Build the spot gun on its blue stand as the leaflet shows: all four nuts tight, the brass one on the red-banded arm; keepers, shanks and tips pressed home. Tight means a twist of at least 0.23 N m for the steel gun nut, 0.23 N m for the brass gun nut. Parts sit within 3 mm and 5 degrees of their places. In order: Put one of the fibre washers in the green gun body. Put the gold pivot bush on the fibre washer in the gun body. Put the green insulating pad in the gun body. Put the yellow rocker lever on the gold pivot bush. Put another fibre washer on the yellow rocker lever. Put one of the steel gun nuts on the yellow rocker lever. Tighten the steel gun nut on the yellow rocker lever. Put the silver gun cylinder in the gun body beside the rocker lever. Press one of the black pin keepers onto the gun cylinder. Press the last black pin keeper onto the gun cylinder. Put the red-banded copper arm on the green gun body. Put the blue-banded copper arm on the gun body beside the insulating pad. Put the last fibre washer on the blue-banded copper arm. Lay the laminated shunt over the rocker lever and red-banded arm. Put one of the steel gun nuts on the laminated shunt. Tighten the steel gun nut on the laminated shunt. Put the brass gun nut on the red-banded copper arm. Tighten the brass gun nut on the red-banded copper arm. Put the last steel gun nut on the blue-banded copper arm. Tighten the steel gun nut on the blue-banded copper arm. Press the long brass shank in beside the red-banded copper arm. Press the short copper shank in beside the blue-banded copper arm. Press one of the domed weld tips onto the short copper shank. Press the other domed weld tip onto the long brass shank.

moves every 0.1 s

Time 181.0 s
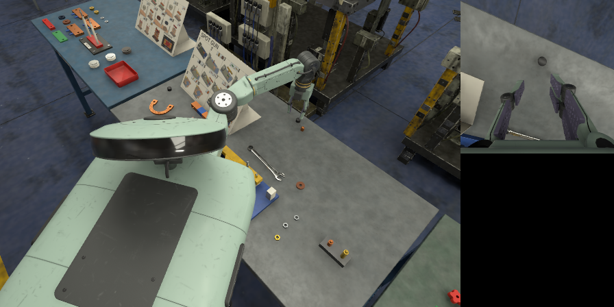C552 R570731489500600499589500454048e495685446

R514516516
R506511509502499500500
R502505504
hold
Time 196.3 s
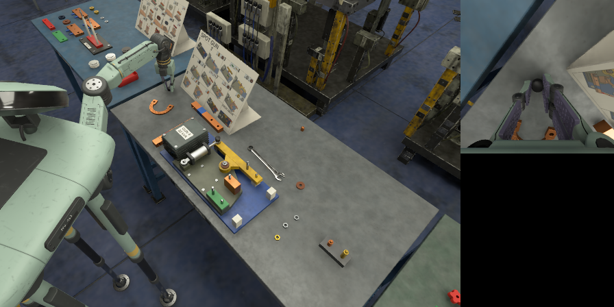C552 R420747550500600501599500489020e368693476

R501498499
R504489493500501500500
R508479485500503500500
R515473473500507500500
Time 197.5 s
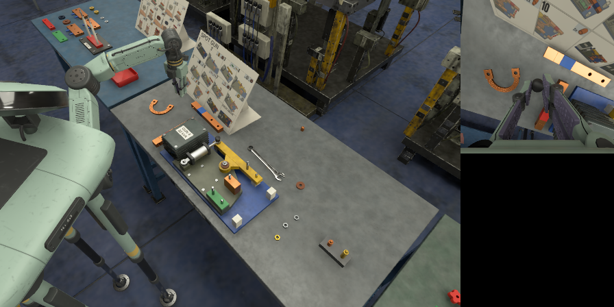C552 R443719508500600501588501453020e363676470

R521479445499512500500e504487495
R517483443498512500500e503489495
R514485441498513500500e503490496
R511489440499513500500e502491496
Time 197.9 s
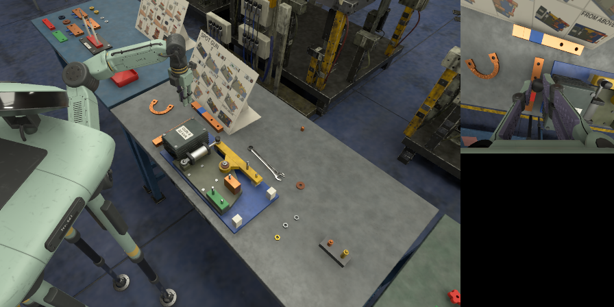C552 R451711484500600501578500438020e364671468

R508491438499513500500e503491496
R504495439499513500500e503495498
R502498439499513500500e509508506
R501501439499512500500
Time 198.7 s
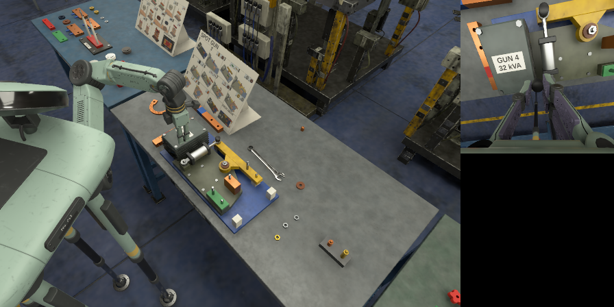C552 R453712432501600501550501413020e372669468

R500528468499509500500e522522512
R501528483498507500500e516526513
R501524493499504500500
R500514498
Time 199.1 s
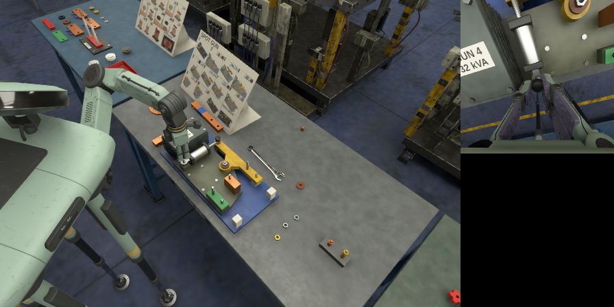C552 R453722423500600500541500409020e379677472

hold
hold
hold
R500501500
R501504500
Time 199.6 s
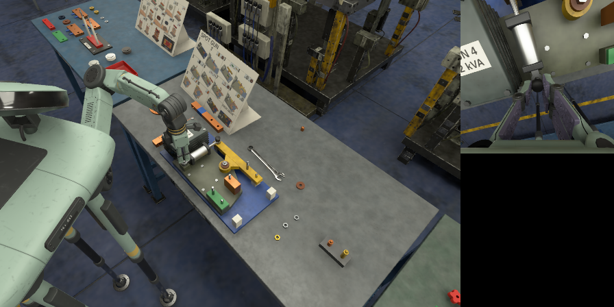C552 R453725423500600500541500409020e379677473

R501506500
R501506500
R500505500
R499505500
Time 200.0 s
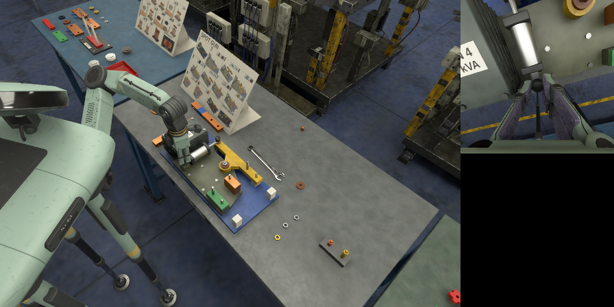C552 R453727423500600500541500409020e379679473

R500506500
R500506500
R500506500
R500505500
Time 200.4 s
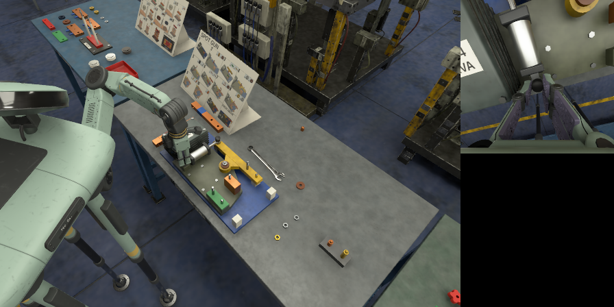C552 R453730423500600500541500409020e379680474

R500505500
hold
R500504500499500500500
hold
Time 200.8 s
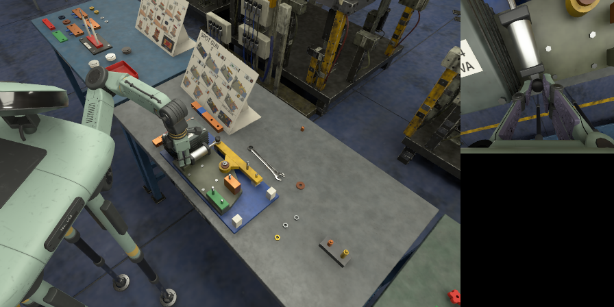C552 R453730423500600501541500409020e379680474

hold
R500501500
R500499500e497499500
Re497499500
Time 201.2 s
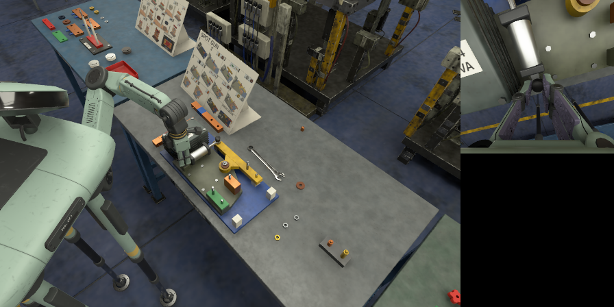C552 R453730423500600501541500409020e379680473

R500498500499500499500
hold
hold
hold
R500499500499500500514
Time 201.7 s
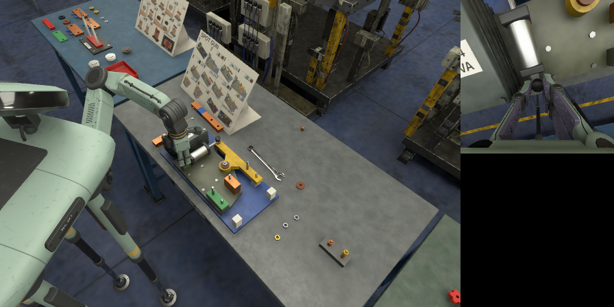C552 R453730423501600500541500409020e379680473

R500500500499500500512
hold
R500498501
R499487501
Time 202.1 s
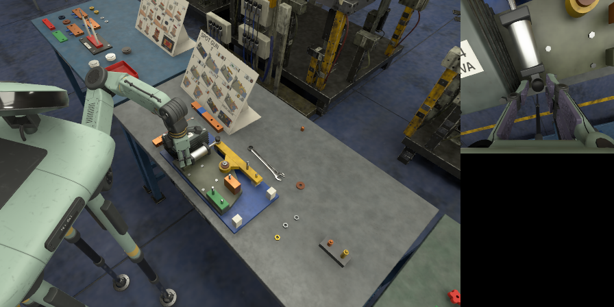C552 R453729423501600500541499409032e378680474

R498475503500500499500e495490496
R495465509499498498500e486489495
R490462517499496497500e476494496
R481471530498493494500e460510498
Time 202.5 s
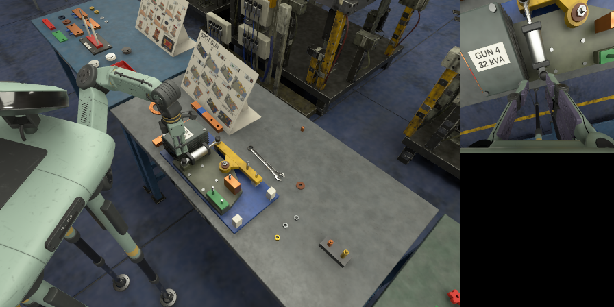C552 R450714428505600499544497410032e373677472

R475483541497490492500e447522498
R472491548497489493500e440519491
R474493550497488495500e444508484
R478492550498488498500e462504486
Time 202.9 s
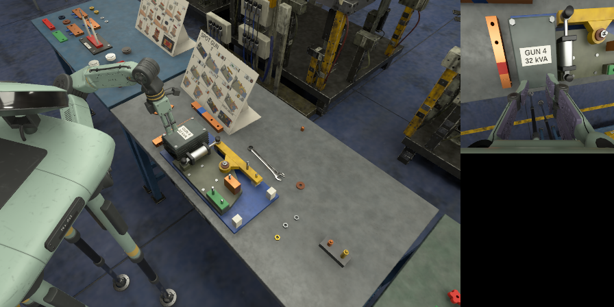C552 R438710449516599495558487420032e349684468

R482493552500489503500e478489486
R489501550502491509500e495477489
R495512545503493512500e509479496
R499530530502496510500e509497503
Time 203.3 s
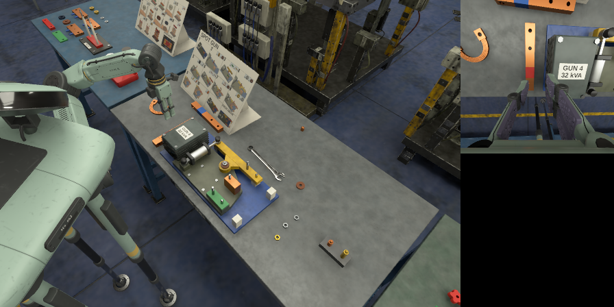C552 R434710467506600497568494427032e345678464

R500545514502498505500e503513506
R500547505502499502500e498518506
R500542502e497516504
R501534500
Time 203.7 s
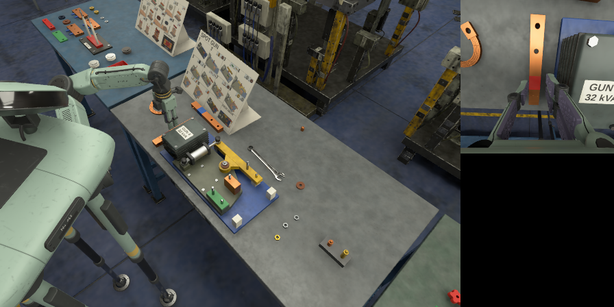C552 R434731471500600499570499428032e345684466

R500525500
R500513500
R500504499
hold
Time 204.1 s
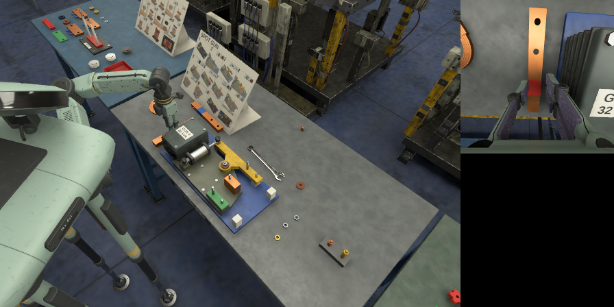C552 R434736471501600499570499428032e344688467

R500500500
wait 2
R501497502500501501514
R502496504
R502507505500502500500
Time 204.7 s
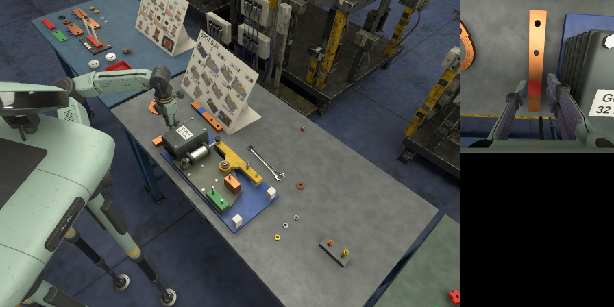C552 R434735472500600499569500427039e345688468

R502520505500503500500e499508502
R501524504500503500500
R501521503501502500500
R501516501
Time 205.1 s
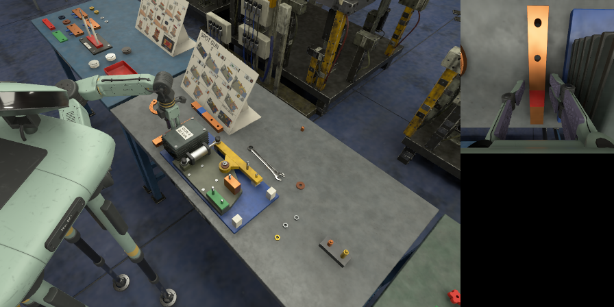C552 R435744474500600500566500425046e345692469

R500512500
R500507500
hold
hold
R500500500500500500472
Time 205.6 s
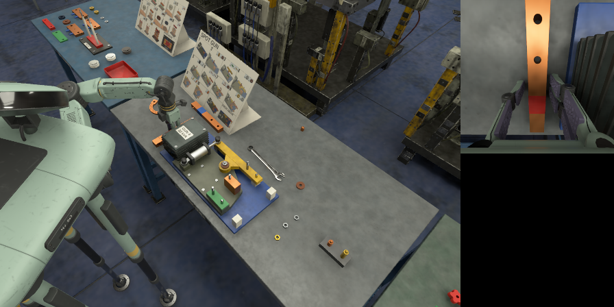C552 R435747474500600500566500425046e345694469

hold
hold
hold
hold
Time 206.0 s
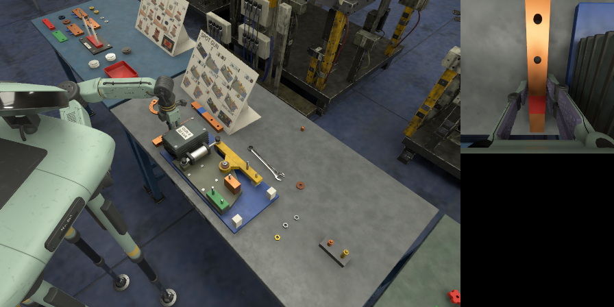C552 R435747474500600500566500425030e345694469

hold
hold
hold
R500497500
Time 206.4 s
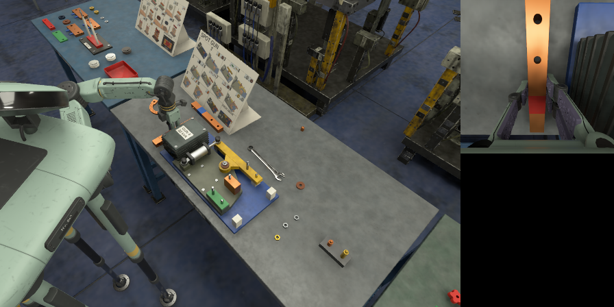C552 R435747474500600500566500425030e345694469

R500485500
R501468500e503484498
R502450499500499499500e503473495
R503437497500497498500e504471494
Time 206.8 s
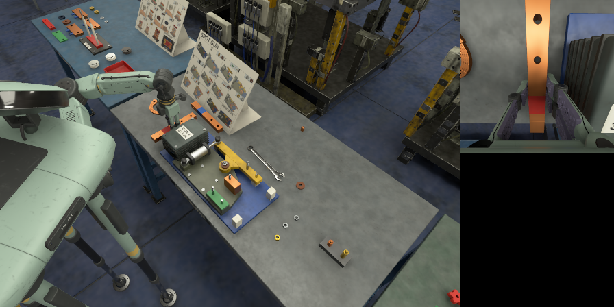C552 R435740474500600499566500425030e346688468

R508433494500492495500e505471493
R514440490499487493500e505473493
R525455480497481491500e508477495
R536470471496476490500e514481498
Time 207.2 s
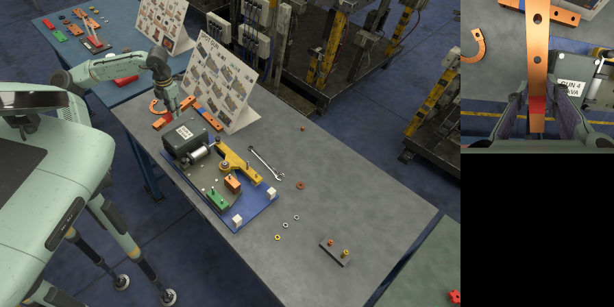C552 R442713469510599497579490440030e349677466

R543481465495474492500e525490505
R545485462495475495500e539500513
R547488459495477498500e548497512
R546491460496478500500e553496509
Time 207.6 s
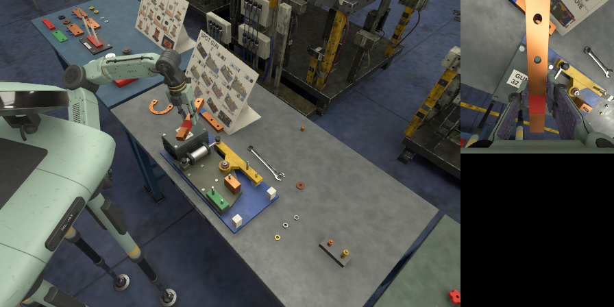C552 R458708455518598495594482471030e365674469

R547493460497478501500e560501508
R548494461497479501500e562498502
R548497461498480502500e563497496
R547498461499480503500e562495490
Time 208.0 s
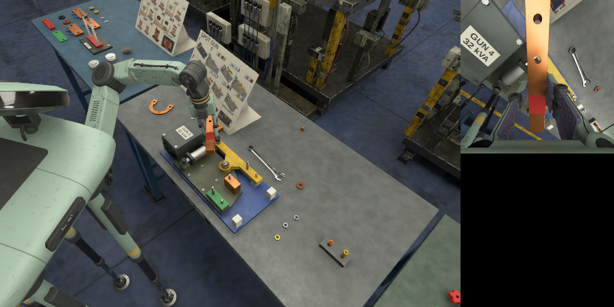C552 R482707436516599496598484508030e391673471

R548500461499480503500e565500486
R548502462499481503500e561497480
R547505462499482504500e558494473
R547506463500483504500e559504471
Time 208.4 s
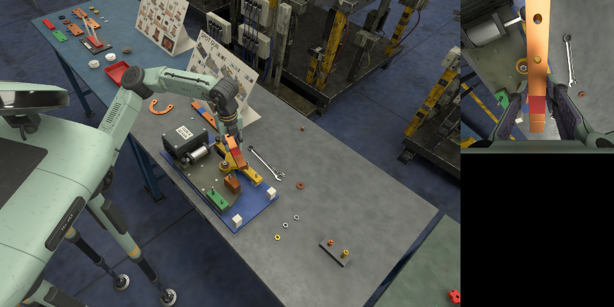C552 R500709422511599498594490534030e419672462

R546509465500484504500e557509468
R545512465500484504500e553507463
R540511469500486504500e543504463
R534508473500489503500e536504465
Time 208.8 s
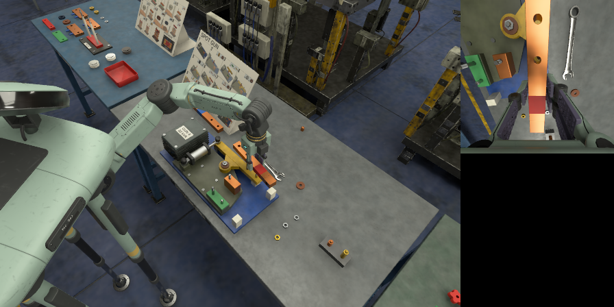C552 R522716405503600499582498558030e442676447

R526506480500491502500e527503471
R519504486501493502500e518502477
R509500494e508500488
Re501499497
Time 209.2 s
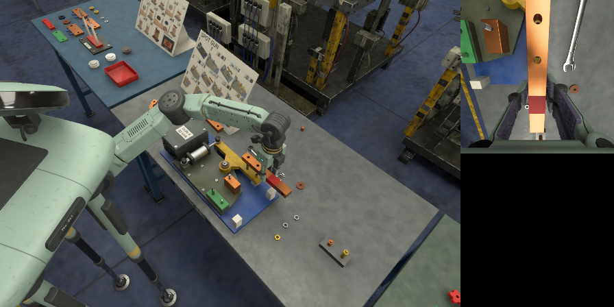C552 R531720398500600499575500566030e451678437

R499495502
hold
hold
R499498501501500501500
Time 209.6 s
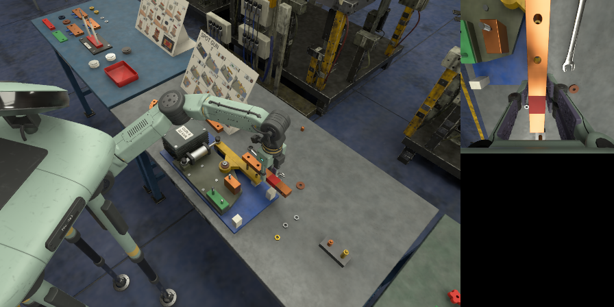C552 R531720398500600500575500566030e451678437

R499500502502500502500
R500500502
R500499500
R499498500
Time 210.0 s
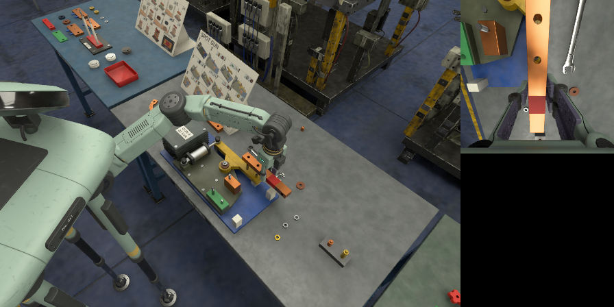C552 R531721399499600501575500566030e452679437

R499497500
R499498500
R499500499
R499501499
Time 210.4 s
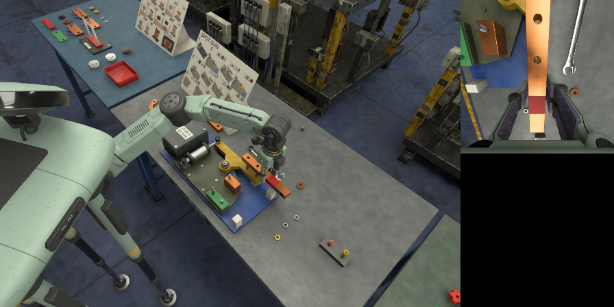C552 R531722399498600502575500566030e452679437

R500494500
R500493500
hold
hold
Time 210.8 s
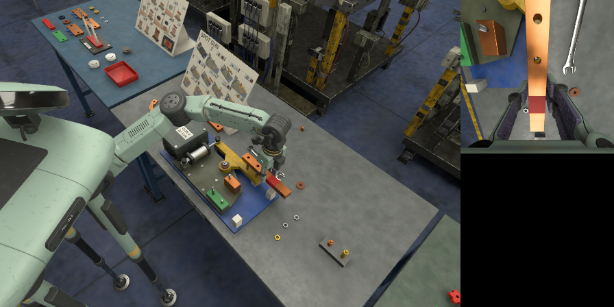C552 R531722399499600501575500566030e452679437

hold
hold
R499495499500500499500
R499495498499499499500
R499496499499499499500
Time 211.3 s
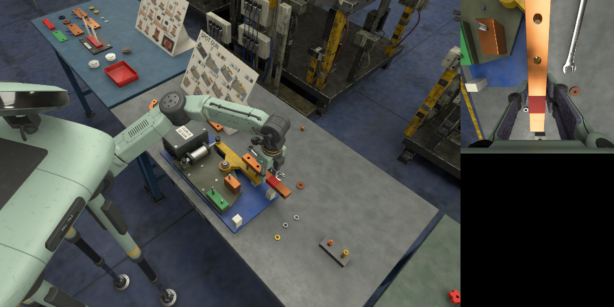C552 R531722399500600500575500566030e452679438

hold
R499496501
R498496502
hold
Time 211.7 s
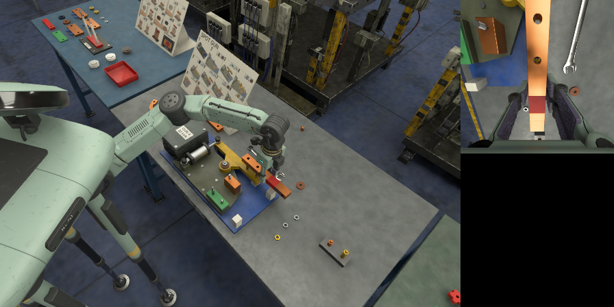C552 R531723399500600499575500566030e451680439

R498495502
R499495501
R500496500
R500496499
